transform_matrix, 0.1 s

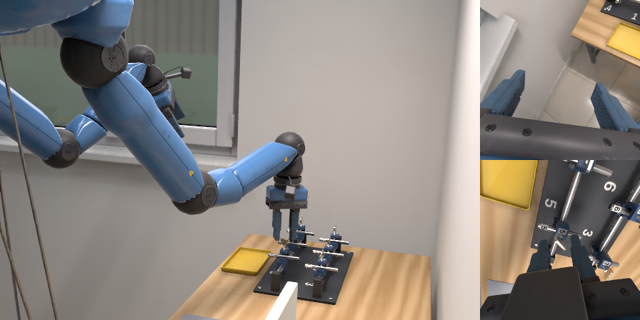R 610 -356 125, 0 0 -100, 63 -78 0, 31. L 688 20 359, 54 -18 -82, -77 -49 -41, 94. Camera -727 -935 610, 86 46 -20, 48 -88 3
right matrix: 0.776 0.631 -0.001 0.610 0.631 -0.776 0.004 -0.356 0.002 -0.004 -1.000 0.125; gripper: 0.031
left matrix: 0.331 -0.771 0.545 0.688 -0.853 -0.491 -0.177 0.020 0.404 -0.406 -0.820 0.359; gripper: 0.094

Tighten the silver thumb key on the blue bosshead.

right matrix: 0.750 0.662 -0.002 0.610 0.662 -0.750 0.004 -0.355 0.001 -0.005 -1.000 0.114
